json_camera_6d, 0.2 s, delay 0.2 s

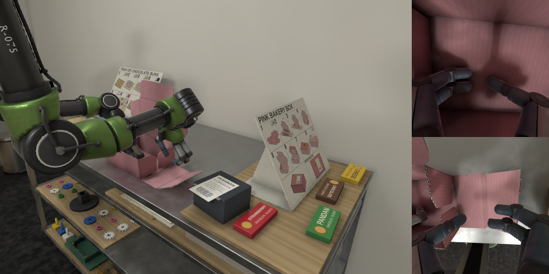R -109 77 885, -1 84 55, 76 36 -54, 38, tips 0 -31 130, 12 30 131, -12 18 127. L -279 96 1039, 12 86 49, 75 25 -62, 24, tips 0 20 126, 12 -22 130, -12 -21 127. Base. Camera 463, 2 -94 -35
{"right": {"position": [-0.109, 0.077, 0.885], "rotation": [0.649, -0.410, 0.640, 0.760, 0.361, -0.540], "gripper": 0.038, "thumb": [0.000, -0.031, 0.130], "index": [0.012, 0.030, 0.131], "middle": [-0.012, 0.018, 0.127]}, "left": {"position": [-0.279, 0.096, 1.039], "rotation": [0.655, -0.438, 0.615, 0.746, 0.248, -0.618], "gripper": 0.024, "thumb": [0.000, 0.020, 0.126], "index": [0.012, -0.022, 0.130], "middle": [-0.012, -0.021, 0.127]}, "base": [0.000, 0.000, 0.000]}

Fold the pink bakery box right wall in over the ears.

{"right": {"position": [-0.113, 0.073, 0.890], "rotation": [0.653, -0.411, 0.636, 0.757, 0.367, -0.540], "gripper": 0.043, "thumb": [0.000, -0.032, 0.130], "index": [0.012, 0.030, 0.131], "middle": [-0.012, 0.029, 0.131]}, "left": {"position": [-0.280, 0.107, 1.043], "rotation": [0.655, -0.438, 0.616, 0.747, 0.249, -0.617], "gripper": 0.028, "thumb": [0.000, 0.023, 0.129], "index": [0.012, -0.022, 0.130], "middle": [-0.012, -0.023, 0.131]}, "base": [0.000, 0.000, 0.000]}
